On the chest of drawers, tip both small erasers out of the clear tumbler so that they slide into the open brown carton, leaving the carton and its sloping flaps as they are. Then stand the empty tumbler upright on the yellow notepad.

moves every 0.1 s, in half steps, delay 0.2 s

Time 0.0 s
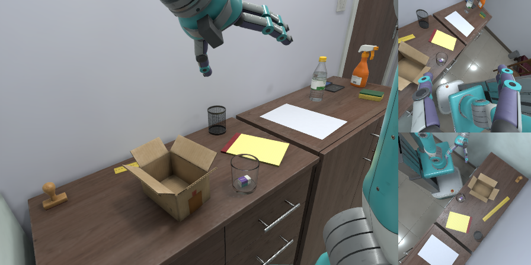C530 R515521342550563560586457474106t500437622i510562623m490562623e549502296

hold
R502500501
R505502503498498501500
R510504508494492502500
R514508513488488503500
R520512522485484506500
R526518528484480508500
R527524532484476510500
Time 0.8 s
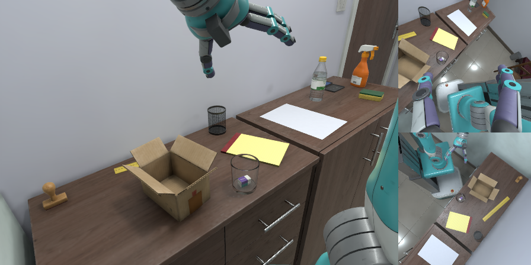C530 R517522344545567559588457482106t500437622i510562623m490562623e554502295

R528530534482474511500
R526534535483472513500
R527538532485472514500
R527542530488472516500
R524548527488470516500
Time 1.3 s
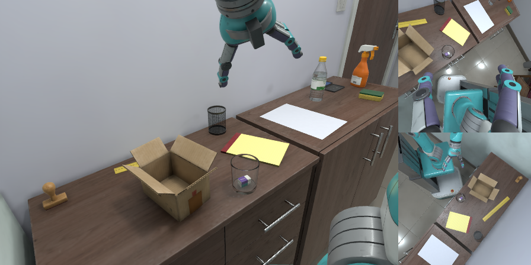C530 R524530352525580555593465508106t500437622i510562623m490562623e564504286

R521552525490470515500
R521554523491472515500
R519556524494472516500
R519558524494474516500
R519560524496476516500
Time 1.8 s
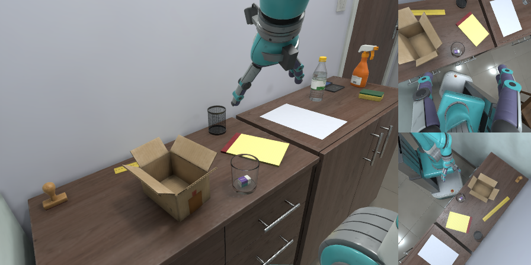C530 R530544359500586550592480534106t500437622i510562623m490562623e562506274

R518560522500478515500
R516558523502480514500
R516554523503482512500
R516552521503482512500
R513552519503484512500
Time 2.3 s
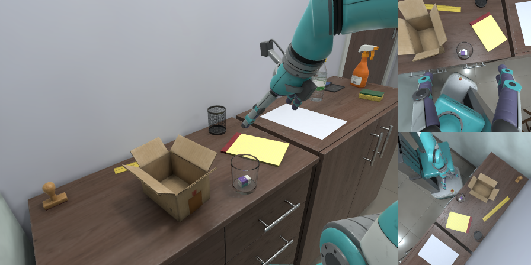C530 R535559365479586547585492552106t500437622i510562623m490562623e552506273

R511552518505486511500
R508552516505486511500
R508550516505486511500
R507548517507486511500
R504548515507486511500
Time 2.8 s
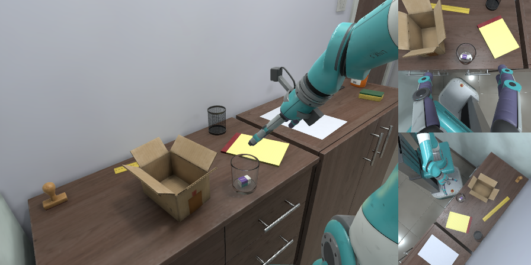C530 R538573370464581546577499563106t500437622i510562623m490562623e549503284

R504548514507488511500
R504548514509488510500
R502548514509490510500
R499548513509490510500
R497548513511490510500
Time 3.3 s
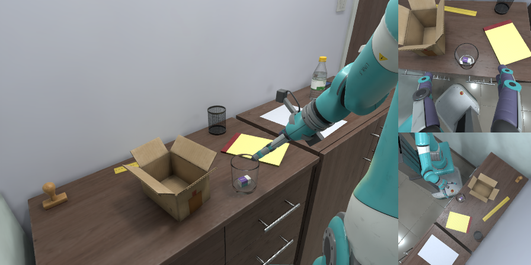C530 R539585373451574546570501572106t500437622i510562623m490562623e552502299

R497542511511490510500
R496536509508492508500
R498526507507496504500
R499516504505498503500
R499508502502498501500
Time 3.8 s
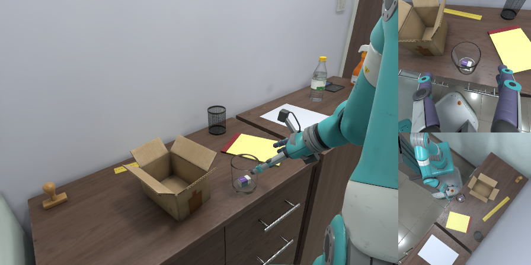C530 R538596376442566548564501577106t500437622i510562623m490562623e558505314

hold
hold
hold
R493508506501500502500t500505500i500495500m500495500
R487518512503500503500
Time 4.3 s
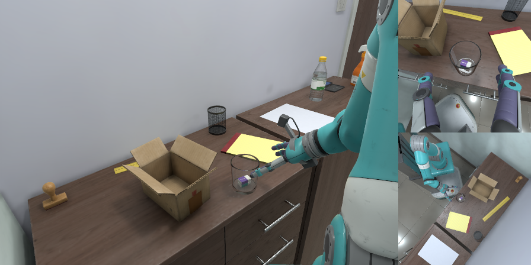C530 R538597377441564548563500577106t500437622i510562623m490562623e559506316

R478532518506500509500
R471544524512500513500t500504500i500496500m500496500
R465552530513502517500t500503501i500498501m500498501
R461556533512502515500t500511503i500491502m500491502
R465550530509502510500t500501500i500499500m500499500
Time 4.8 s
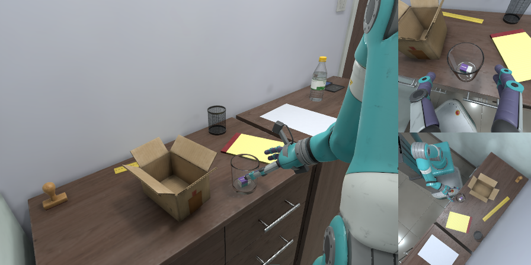C530 R533605382436557552563500578099t500443623i510556624m490556624e562513332

R471542524t500508501i500493501m500493501
R481526513502500501500t500496498i500503498m500503498
R487514507t500503500i500498500m500498500
Rt500495498i500504498m500504498
Ri500503499m500503499
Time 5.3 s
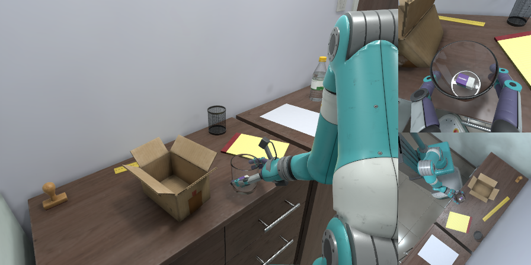C530 R525615388433550555564500577089t500448624i510551624m490551624e561522345

R500500500
hold
Rt500506500i500496500m500496500
Rt500507500i500495500m500495500
Ri500495500m500495500
Ri500495500m500495500
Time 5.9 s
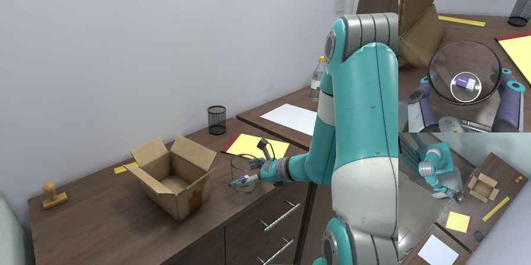C530 R525616388433550555564500577091t500448622i510552623m490552623e560522346

Ri500495500m500495500
Rt500501500i500495500m500495500
Rt500502500i500495500m500495500
Rt500503500i500495500m500495500
Rt500503500i500495500m500495500
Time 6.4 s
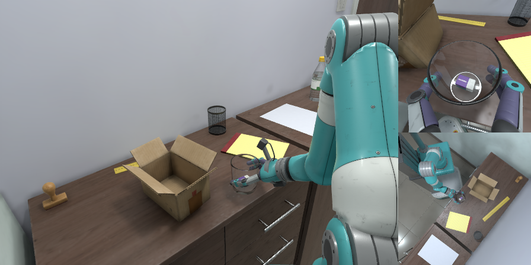C530 R525616388433550555564500577078t500452622i510545623m490545623e560522346

Rt500504500i500495500m500499500
Rt500504500i500495500
Rt500504500i500495500m500501500
Rt500504500m500495500
Rt500517499i500486499m500485499
Rt500529496i500477497m500476498
Rt500533494i500474496m500474497
Rt500533493i500472495m500473496
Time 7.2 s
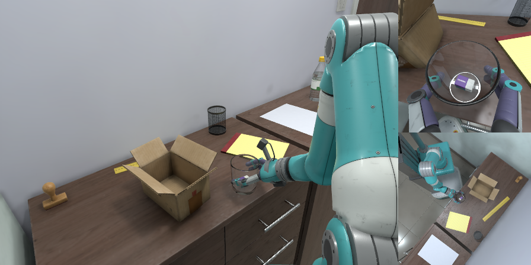C530 R525616388433550555564500577066t500459622i510538623m490540623e560522346

R500494500
R502484499
R501462498500498500500m500472496
R501440496500496500500
R499420490498492501500
R498410486496488501500
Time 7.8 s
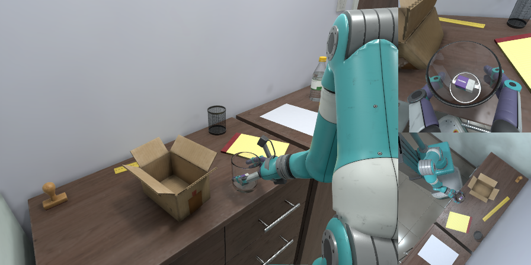C530 R525610388433550555563500578065t500460621i510538623m490540623e560517339

R498412484494484500500
R495422483489482499500
R492432484485482498500
R487438483481482497500
R481442482478482495500
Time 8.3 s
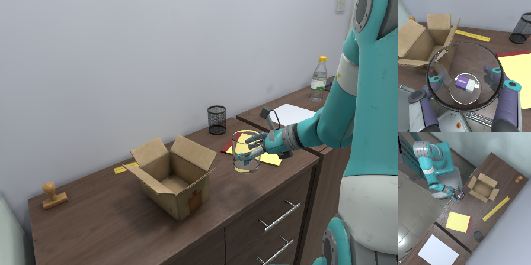C530 R524590384427554543553505585065t500460621i510538623m490540623e556506319

R475446482474482495500
R464452483471484493500
R454458481469484492500
R442468482466488490500
R433478483466494488500
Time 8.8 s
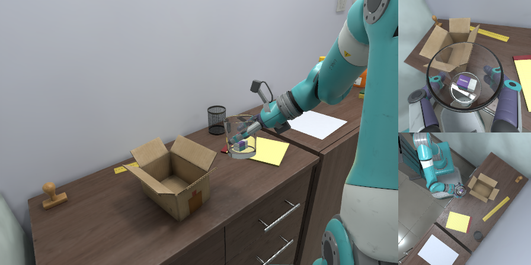C530 R517576379426564518541522589065t500460621i510538623m490540623e552504313

R429486482466502488500
R430494479466506490500
R434500476466512490500
R438504475468516490500
R443504474469520492500
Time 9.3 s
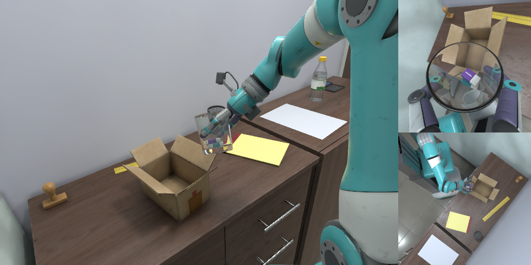C530 R500572373432573496542544579065t500460621i510538623m490540623e547505316

R449506470467522494500
R452508467468522496500
R453510465468522496500
R452514461472520497500
R452516461479516497500
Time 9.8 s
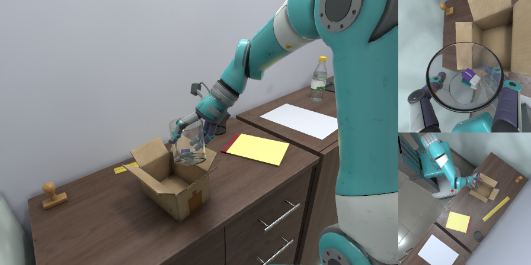C530 R485575366435575487558561555065t500460621i510539623m490540623e543506317

R460512467487508499500
R473508478494504500500
R489502489
hold
hold
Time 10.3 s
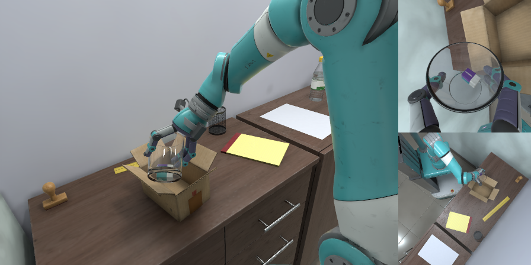C530 R475578358434574483564566540065t500460621i510539623m490540623e540506316

hold
R501502502494500502500
R501504502488500501500
R500508506479500499500
R500510508470500498500
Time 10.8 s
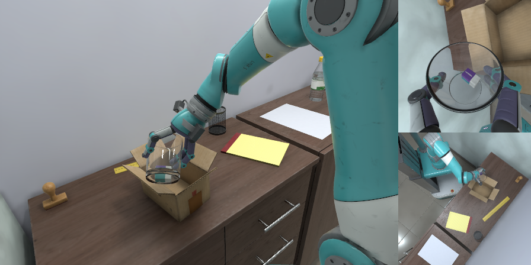C530 R475578358434573481563568538065t500460621i510539623m490540623e539506318

R500512508464500497500
R501512510462500498500
R499510513460500498500
R499508513460500498500
R499504513463500500500
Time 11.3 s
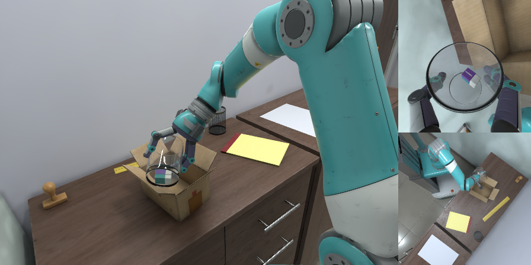C530 R475581360435565461564575518065t500460621i510539623m490540623e535513331

R501502512465500499500
R501500510469500500500
R498500509473500499500
R500498508479500499500
R500498508481500499500
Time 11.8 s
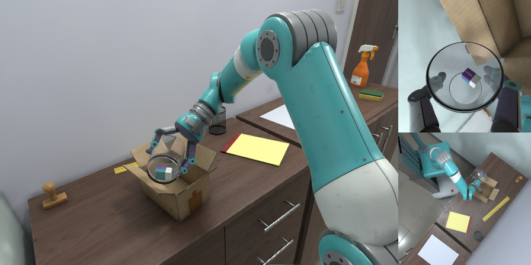C530 R475582362435550443564576494065t500460621i510539623m490540623e533521342

R500498508481500499500
R500498508481500499500
R500496508482500501500
R500496506482500501500
R500496508481500499500
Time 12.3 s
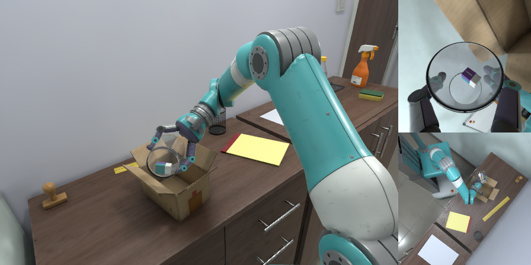C530 R475581364435540435565573481065t500460621i510539623m490540623e532527348

R500496508481500499500
R498494509481500499500
R498494509479500499500
R500494508479500499500
R501494510479500499500
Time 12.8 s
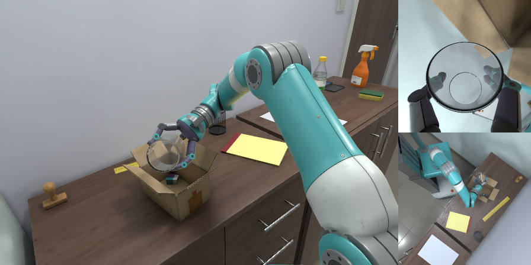C530 R475580366436529429565569469065t500460621i510539623m490540623e531533353

R500494508484500500500
R499496504487500499500
hold
R500498500
hold
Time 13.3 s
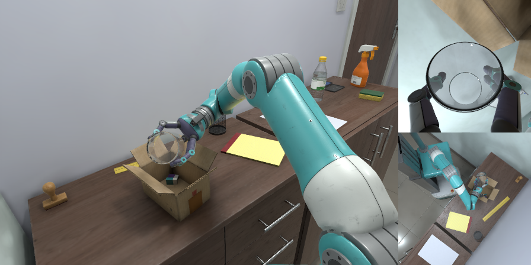C530 R475579368436518426566563459065t500460621i510539623m490540623e530537355

hold
R509492510502500501500
R518486520506500500500
R532480533519502501500
R537476540529504501500
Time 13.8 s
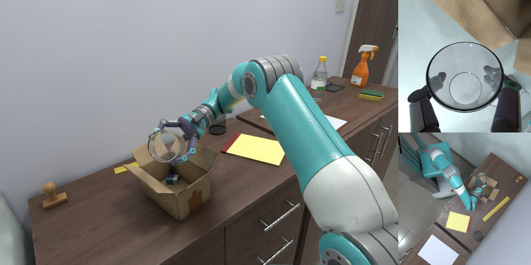C530 R477577370436519426565564460065t500460621i510539623m490540623e531538356

R542478541535504501500
R542480541537504500500
R542486543537504500500
R544488542539502500500
R546494540539502500500
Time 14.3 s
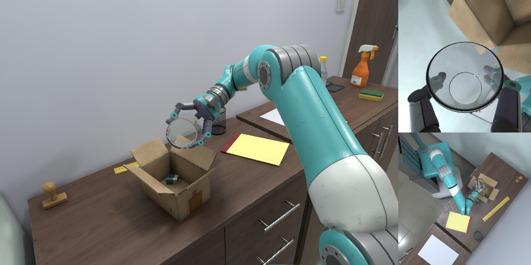C530 R487573381433540437564574479065t500460621i510539623m490540623e538533354

R544496540539504500500
R544500540539504500500
R546502540539504500500
R546506540537504500500
R544508540539504498500
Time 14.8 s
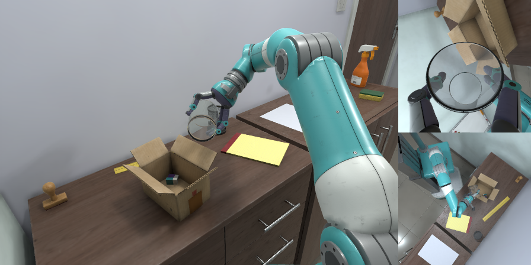C530 R499573392432560458564576504065t500460621i510539623m490540623e545528351

R541512539539504498500
R541514537539504498500
R543516536539504498500
R543518538539504498500
R541520537538504496500
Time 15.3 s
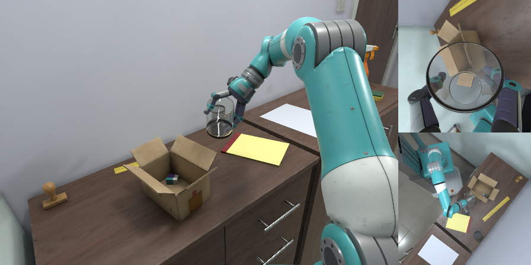C530 R511577402432571483566570528065t500460621i510539623m490540623e550523347

R539524537538504496500
R538526535538504496500
R538526535538506496500
R538528535538506496500
R538530535538506496500
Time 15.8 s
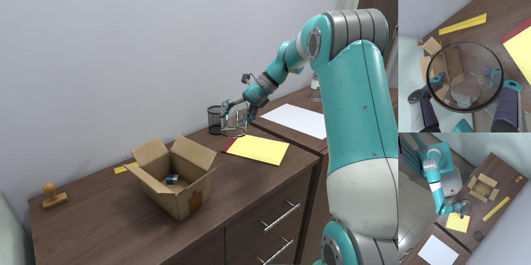C530 R521583413434575511570554547065t500460621i510539623m490540623e554520344

R536532536538506496500
R536530536538506496500
R534530534538504496500
R533532532536506495500
R531532531534506495500
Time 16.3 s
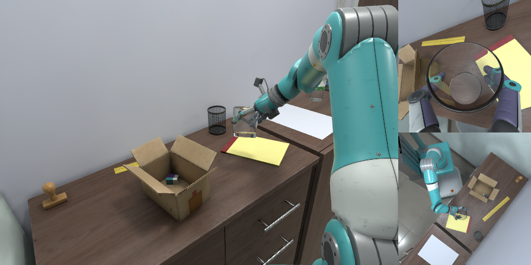C530 R531591422438568539574533559065t500460621i510539623m490540623e558520344

R528530528532506496500
R525528524530504494500
R523526523528504495500
R522528521528504495500
R523532523526504495500
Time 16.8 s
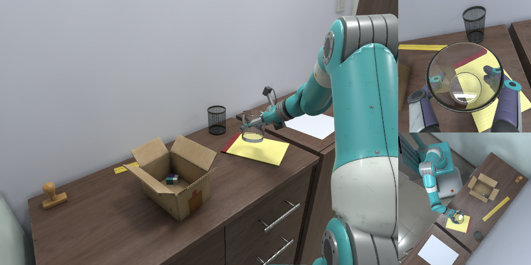C530 R538599430444558559578511562065t500460621i510539623m490540623e561524347

R523542525520504497500
R526552526512504497500
R520548520
R511536511
R503522503
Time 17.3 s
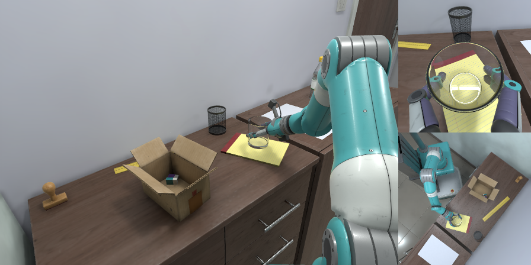C530 R545610436448550569580500560065t500460621i510539623m490540623e564533354

R500512500
R500504500
hold
hold
Rt500516499i500485499m500486499
R499500498t500501500i500500501m500500501
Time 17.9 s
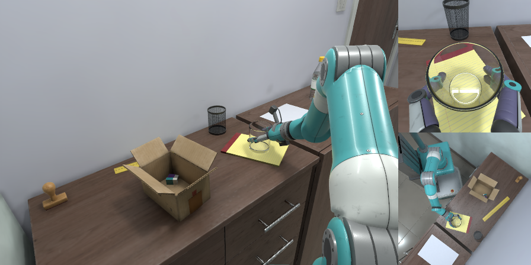C530 R545614437448550569580500560065t500460621i510539623m490540623e565535356

R499498498t500499500i500501500m500501500
Rt500498500i500502500m500502500
R502498499t500497500i500503500m500503500
R502496499t500492500i500507500m500507500
R503494497t500482500i500515500m500515500
R504490493t500480500i500520500m500518500
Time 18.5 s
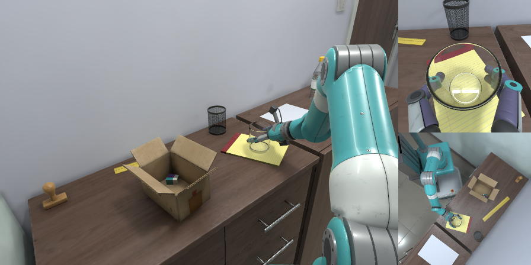C530 R545613437448550569580500560075t500455622i510543623m490545623e565535356

R510482485t500487501
R519470476
R528454466498500499500t500499500
R532440458
R534428456495500497500
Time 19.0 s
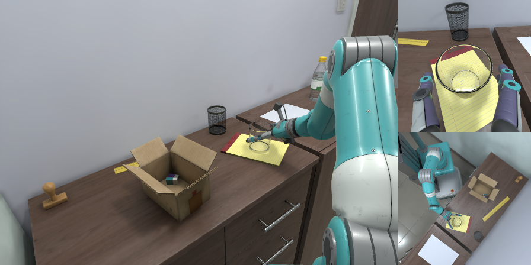C530 R549607432448551569580500560106t500437623i510563623m490563623e566529350

R534424458495500495500
R530424463495500495500
R523432471495498497500
R514448482
R508468490498500499500
